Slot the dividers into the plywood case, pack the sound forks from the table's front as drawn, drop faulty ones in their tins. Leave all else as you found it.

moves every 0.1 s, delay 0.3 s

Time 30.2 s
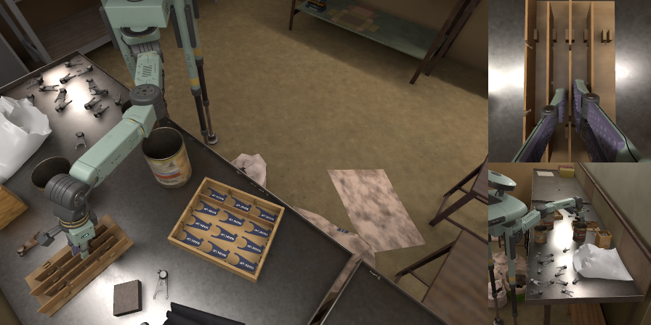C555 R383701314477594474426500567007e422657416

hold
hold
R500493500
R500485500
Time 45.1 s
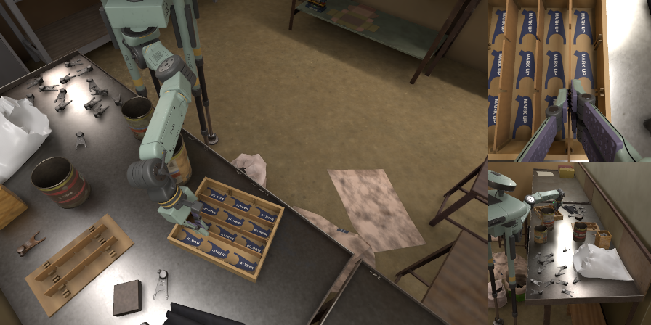C555 R467695328539590483459500409002e446642429

R500511500
R500507500
R501505500
hold
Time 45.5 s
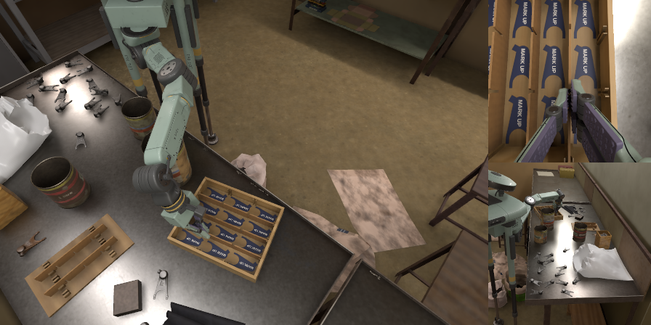C555 R467700328537591483459500409002e447644429

hold
R500502500501500500510
R500500500501500500509
hold
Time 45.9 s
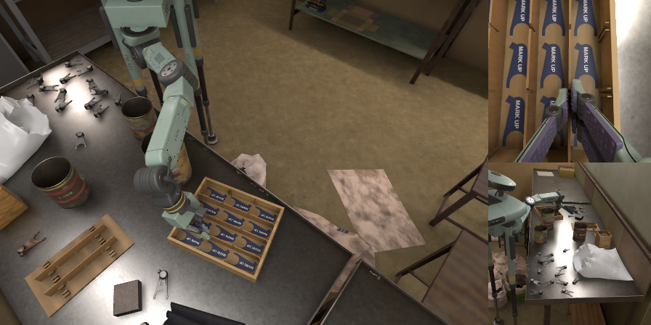C555 R467701328537591483459499409002e447645429

hold
hold
R500499500
R500494500
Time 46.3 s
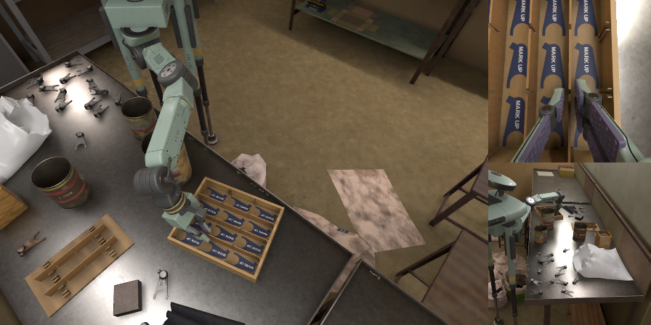C555 R467701328537591484459500409015e447645429

R500487500
R500480500
R499476499500502501500
R492476498502509502500
R482480496505517503500
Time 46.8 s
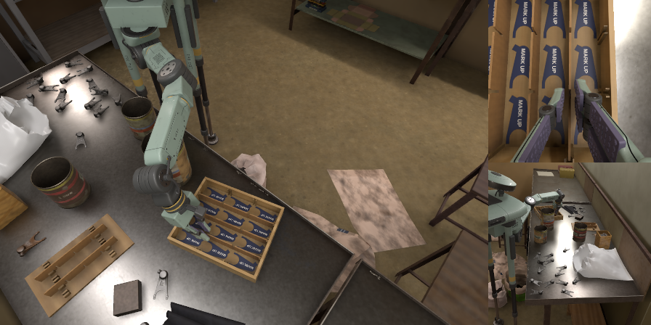C555 R467699328537591484459500409015e446644429

R468487492506525504500
R456493490507531505500
R449497489506534505500
R449499488504534504500
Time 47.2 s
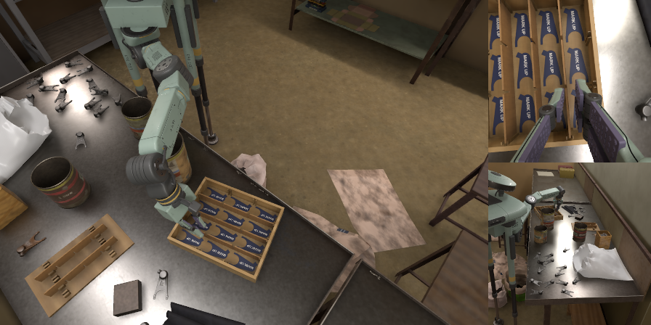C555 R463689327532593482447502415015e443641428

R450499488502534504500
R449499488501534504500
R449498489500533504500
R448498488498534504500
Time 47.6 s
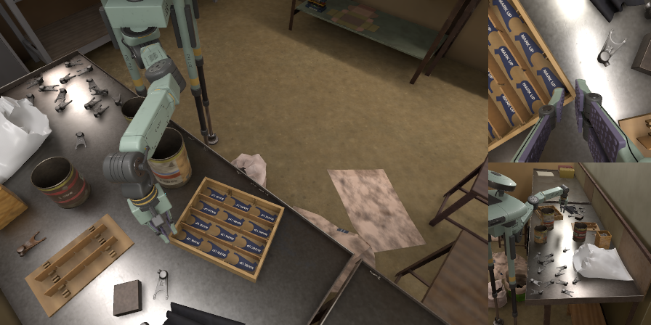C555 R442687323516596478413503450015e438642425

R449498488496535504500
R449499488495534503500
R450501489494533502500
R452504489492532502500
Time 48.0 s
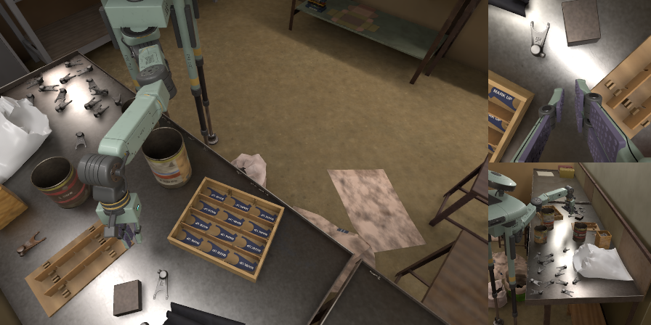C555 R420686318498597475400498499015e431644422

R461508491492527502500
R471510493493521501500
R482508496496514501500
R491505498498507501500
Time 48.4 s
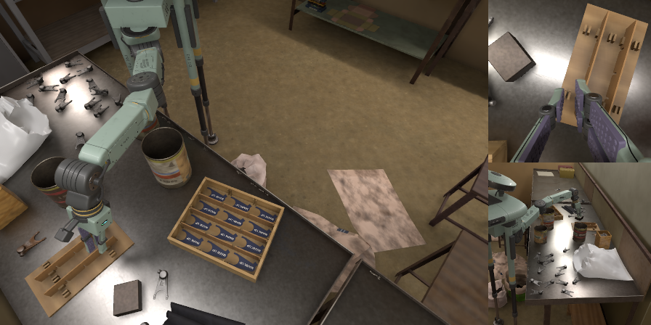C555 R398686313481594471412497548015e423647418

hold
R500501500499501500500
hold
hold
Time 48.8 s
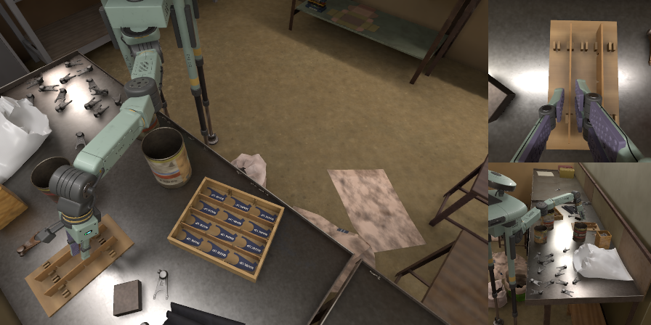C555 R389690311473592470426499567015e421651417

R500505500
R500510500
R500514499
R500515499
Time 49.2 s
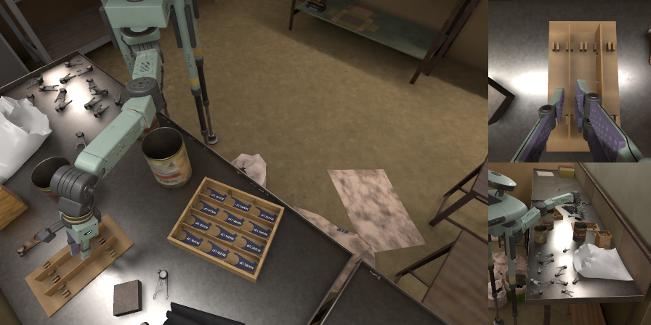C555 R389690311473591470426500568015e422651417

R500516500
R500516500
R500511500
R500507501
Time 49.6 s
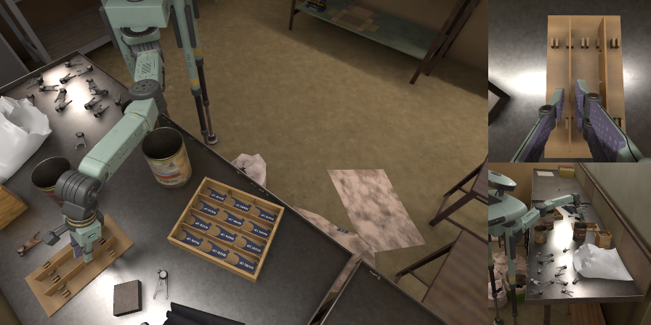C555 R389695311473591470426500567015e424653417

hold
R501501500
hold
R499500500500500500485
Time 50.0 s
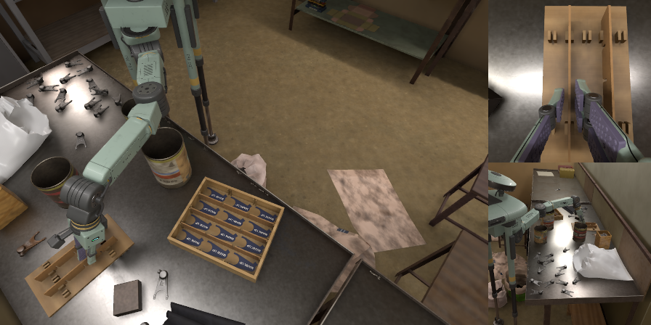C555 R389700311473591470426500567015e426656417

hold
hold
hold
hold
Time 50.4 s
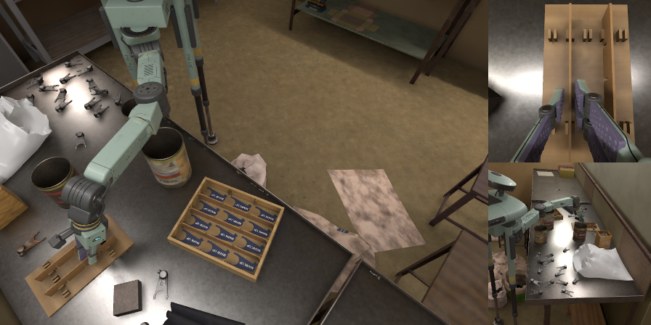C555 R389701311473591470426500567015e426656417

hold
hold
hold
hold
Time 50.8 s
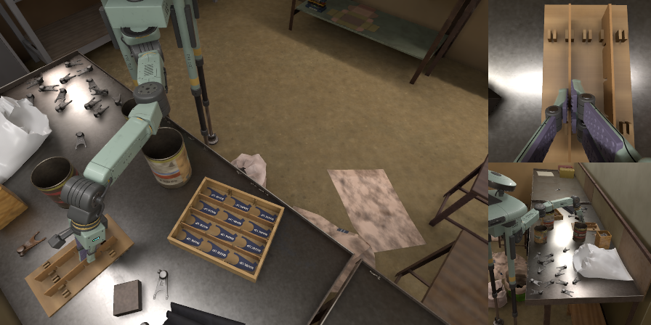C555 R389701311473591470426500567002e426656417

hold
R500493500
R500485500
R500477500
R502473500
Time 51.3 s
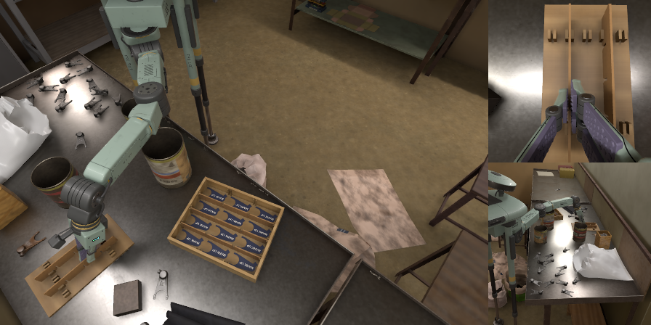C555 R389701311473591470426500567002e426656417

R509474503500499500500
R518478507500497500500
R533486513500496501500
R544494518500496501500
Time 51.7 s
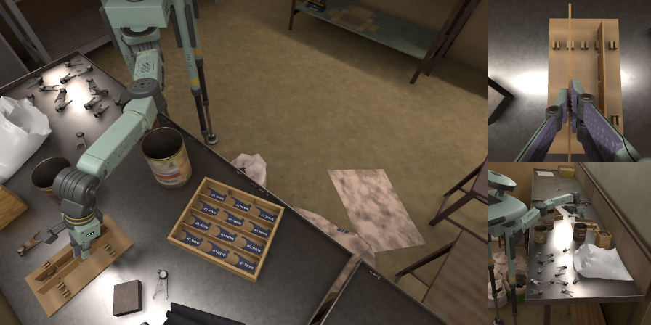C555 R389690311473591470426500567002e423652417

R551498520500495501500
R552498521500495501500
R551499521500495501500
R549499520500495501500
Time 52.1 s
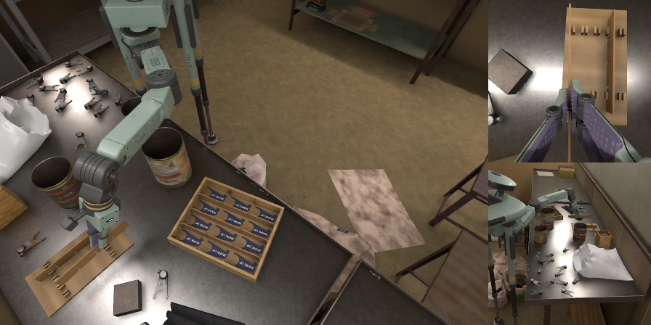C555 R405685317474591467422500563002e436648422

R551499520500495500500
R551499520500495500500
R549499519500496501500
R551499520500495500500
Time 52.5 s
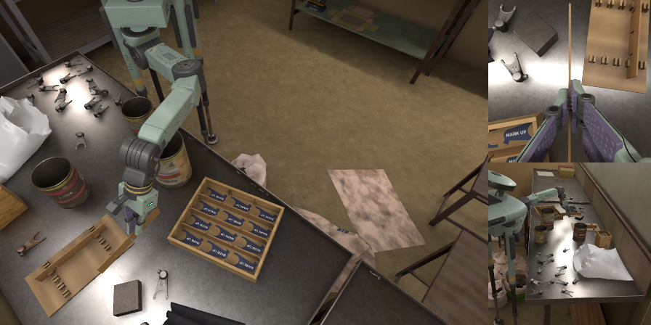C555 R427685326476590465417500556002e455647434

R550499520499495500500
R550499520499495500500
R550501520500495501500
R546503518500496500500
